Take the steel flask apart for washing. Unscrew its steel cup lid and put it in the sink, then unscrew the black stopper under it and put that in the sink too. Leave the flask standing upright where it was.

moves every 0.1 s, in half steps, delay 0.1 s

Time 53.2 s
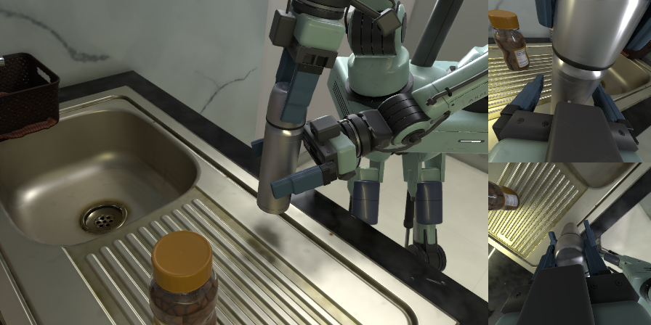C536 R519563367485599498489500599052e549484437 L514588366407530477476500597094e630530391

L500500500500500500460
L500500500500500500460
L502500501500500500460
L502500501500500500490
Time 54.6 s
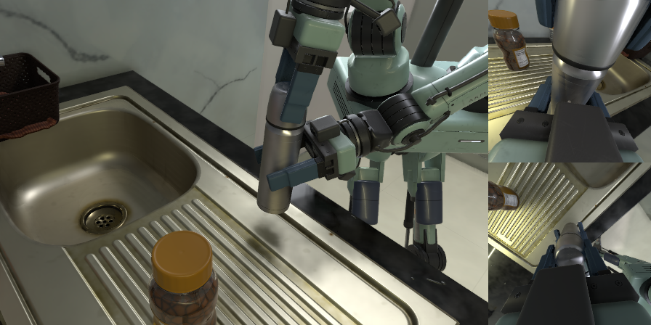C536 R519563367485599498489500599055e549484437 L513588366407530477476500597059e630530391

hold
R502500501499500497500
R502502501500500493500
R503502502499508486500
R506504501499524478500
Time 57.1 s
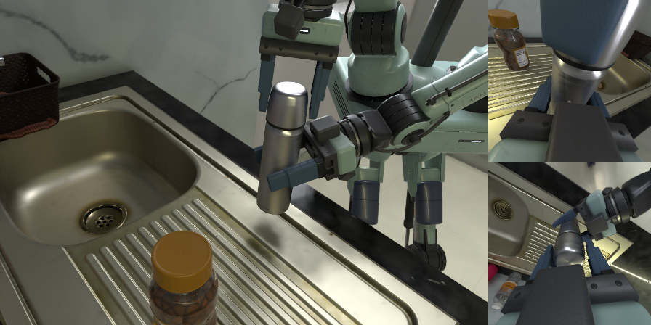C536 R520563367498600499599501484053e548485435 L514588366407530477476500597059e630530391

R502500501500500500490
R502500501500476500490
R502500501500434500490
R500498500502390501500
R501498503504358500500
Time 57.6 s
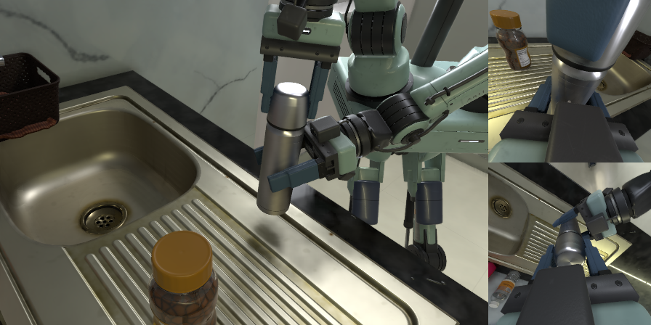C536 R520563367498600499600502490053e548485435 L514588365408530475474500597059e629529392

R502498501504344500500
R502500501503338502500
R502500501503338502500
R504500498502342501500
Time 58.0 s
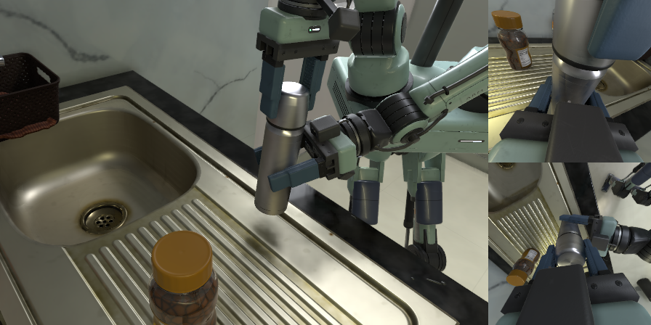C536 R520563368498600499581502558052e548485435 L514588365408530476475500597059e629529392

R503500499503344499500
R503500499503346499500
R504500500503346499500
R504498500503346499500
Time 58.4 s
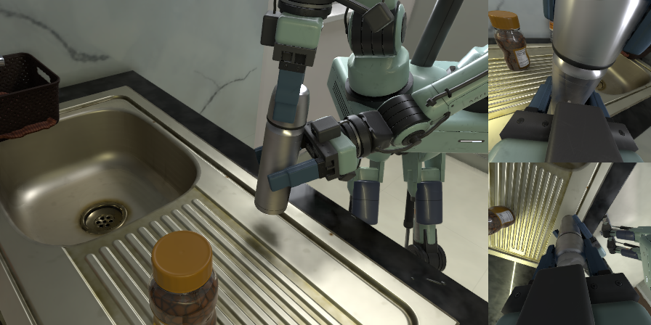C536 R520563367498600499514501599052e548485435 L514588366407529477476500597059e630530391

R504498500503344499500
R504498500503344499500
R504500500503346499500 L498498499
R503500502503346499500
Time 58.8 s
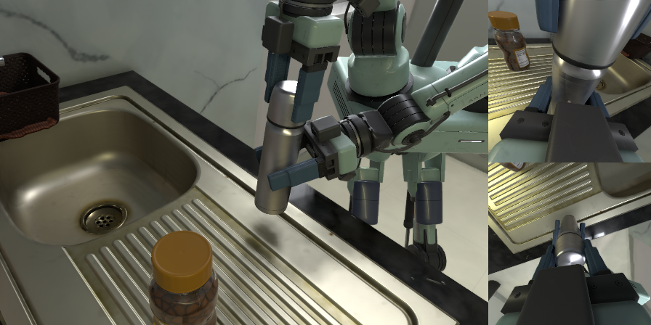C536 R520563367497600499440499580052e548485435 L514588366407529477476501597059e630530391

R503500502503346499500
R503498502503346499500
R503498502503346499500
R503498502503346499500
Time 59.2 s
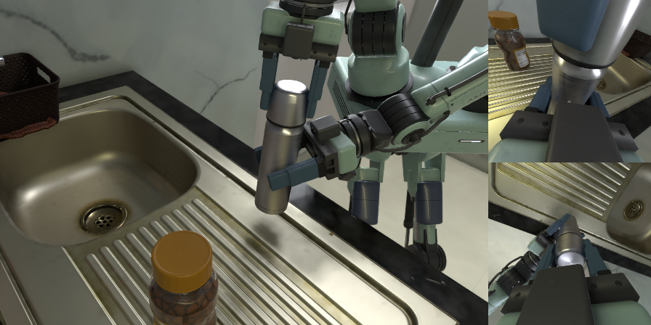C536 R520563367497600499401498514052e548484435 L514588366407530477476501597059e630530391

R502500501503346499500
R502500501503346499500
R501500503504346500500
R501498503504346500500
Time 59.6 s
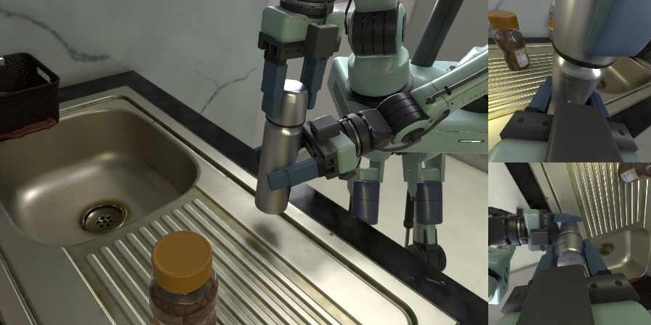C536 R520563367498600499420497439052e548484436 L514588366408530477476501597059e630529391

R501498503504346500500
R501498503504346500500
R499500502503346499500
R499500502503344499500
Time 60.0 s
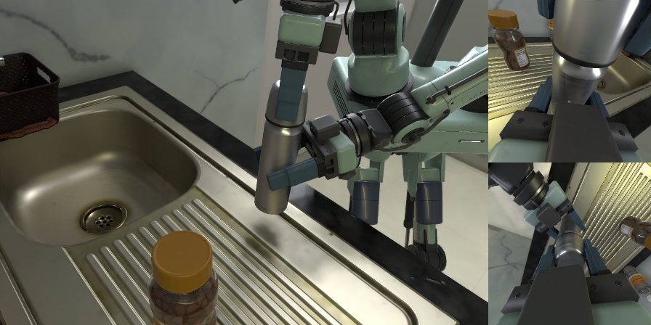C536 R521562367498600499487499401052e548484436 L514588366408531477476500597059e630530391

R500500500503344502500
R500498500503344502500
R502496501502370501500
R502490501502412501500
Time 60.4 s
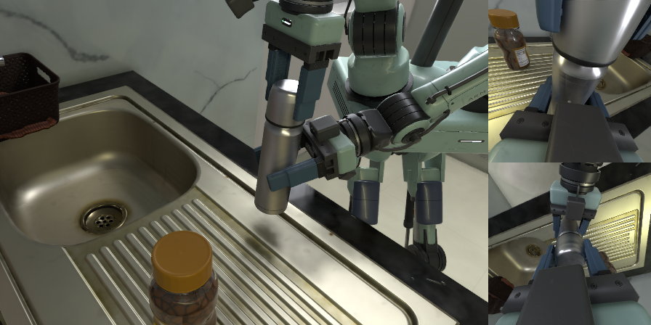C536 R521562367498600499562500421052e548484436 L514588365408531477476500597059e630530391

R502486501
hold
hold
hold
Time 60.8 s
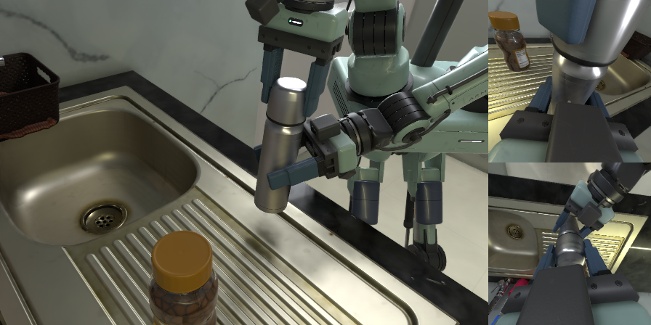C536 R521561368498600499586501449052e548484436 L514587365407530477476500597059e630530391

hold
R500500500500500500500
hold
hold
hold
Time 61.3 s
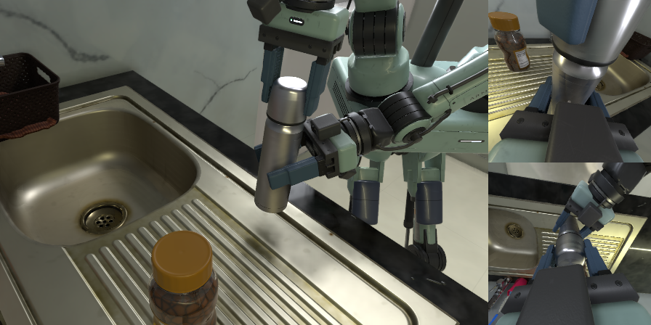C536 R521561368498600499587501450052e548484436 L514587365407530477476500597059e630530391

hold
R500498500500500500513
R500496500
hold
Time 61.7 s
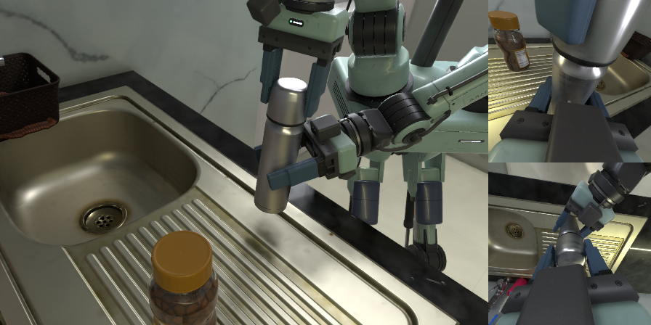C536 R521561367498600499587501450065e548484436 L514588366407530478476500597059e630530391

hold
hold
R502500501499528497500
R500500500499574497500
R500500500498618496500
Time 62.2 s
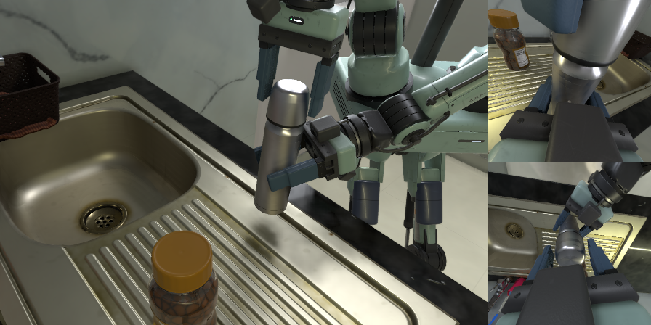C536 R521561367498600499586501449065e548484436 L514588366407530478476500597059e630530391

R500502500498644496500
R500504500498656496500
R500506500499660497500
R500506500498662499500
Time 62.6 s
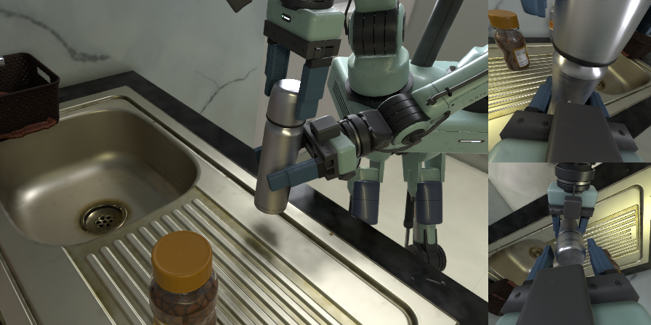C536 R521561367499600499538499408065e548484436 L514588366407530477476500597059e630530391

R500506500498662499500
R500504500498662499500
R502502501497662498500
R500500500498634499500
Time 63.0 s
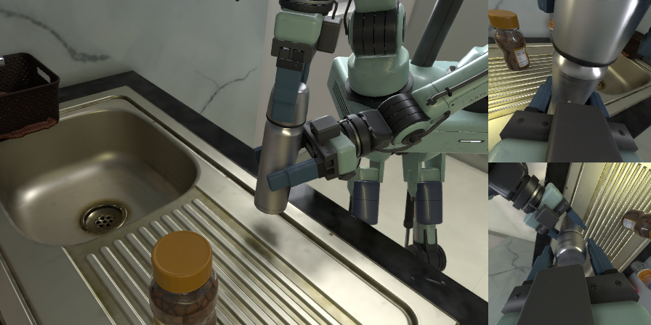C536 R521562367499600499458498409065e548484436 L514588366407530477476500597059e630530391

R500500500498590499500
hold
hold
hold
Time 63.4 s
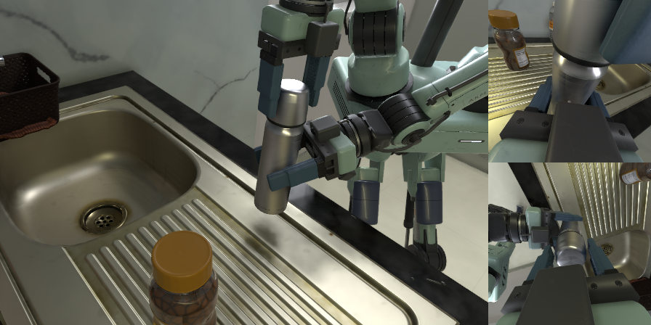C536 R521562367498600499415498447065e548484436 L514588366407530477476500597059e630530391

R500500500500502500460
R500500500500500500460
R500500500500500500460
R502500501500500500490
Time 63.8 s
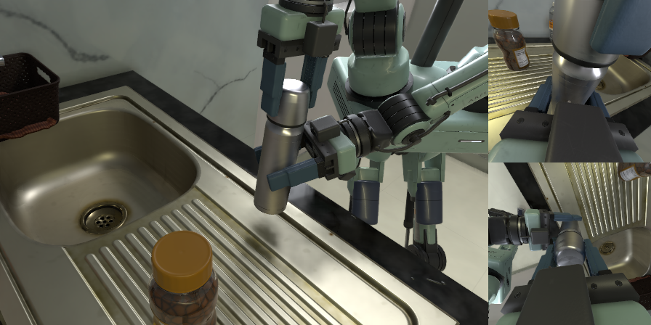C536 R520562367498600499414498449053e548484436 L514588366407530478476500597059e630530391

R502500501500500500490
R502500501500470500490
R502500501502426501500
R500500500502382501500
R500500500502356501500
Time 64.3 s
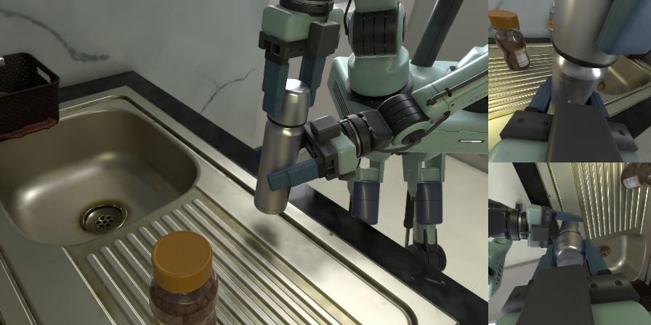C536 R521562367498600499424498434053e548484436 L514588366407530477476500597059e630530391

R500498500503344502500
R500498500503340502500
R502498501503338502500
R502500501503338502500
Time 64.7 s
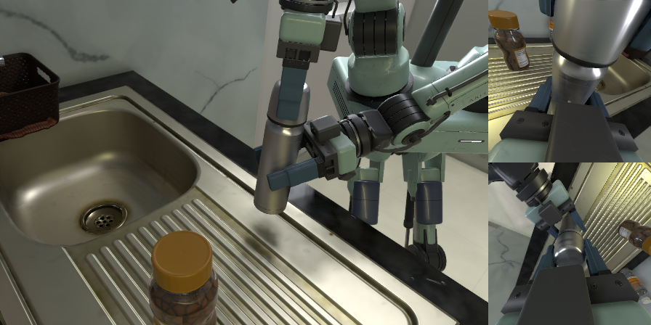C536 R520562367499600499493499400053e548484436 L514588366407530477476500597059e630530391

R502500501502336501500
R502498501502336501500
R500494500502366501500
R500488500502410501500
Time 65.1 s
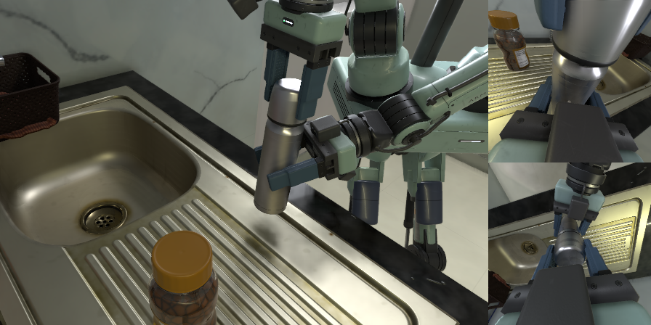C536 R521562367499600499569500428053e548484436 L514588366407529477476500597059e630530391

R500486500
hold
hold
hold
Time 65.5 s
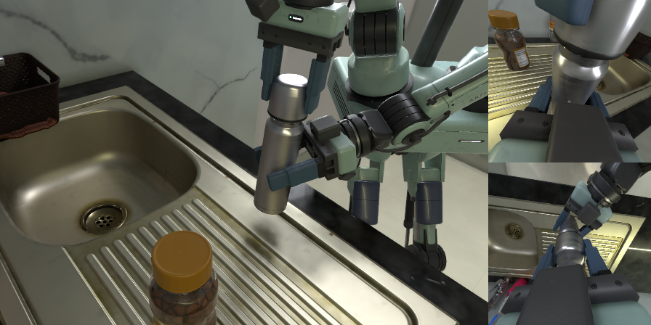C536 R521560367499600499587501450053e548484436 L514588366407530477476500597059e630530391

hold
R500498500
R502488501500504500500
R501472503500510500500
R497452505500520500500
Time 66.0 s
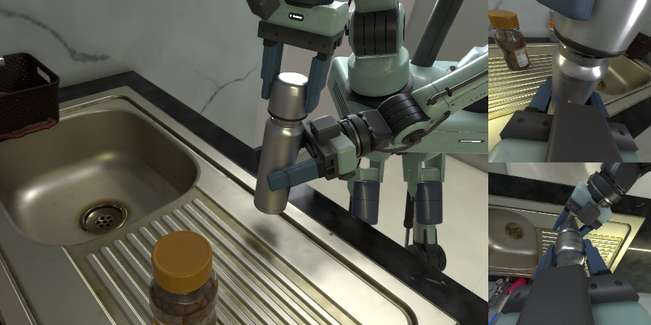C536 R521560367499600499587501450053e548484436 L514588366407530477476500597059e630530391

R489438507498528499500
R473444514498538499500
R456458523497546501500
R440482532499550502500
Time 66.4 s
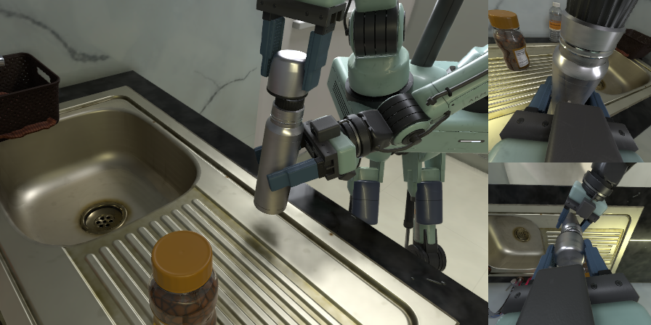C536 R519551369499600499579500438053e549484438 L514588366407530477476500597059e630530391

R429498538499552502500
R424506539497554501500
R421510540497554501500
R421516540497554501500
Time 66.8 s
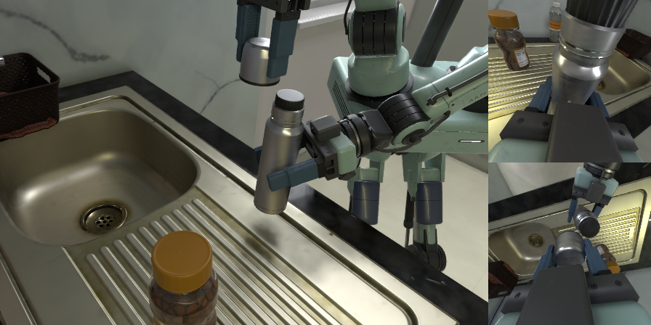C536 R509550374498600498559500419053e548484439 L514588366407530477476500597059e630530391

R420524541497552501500
R419542540497550501500
R416562544498548499500
R414586545500546500500
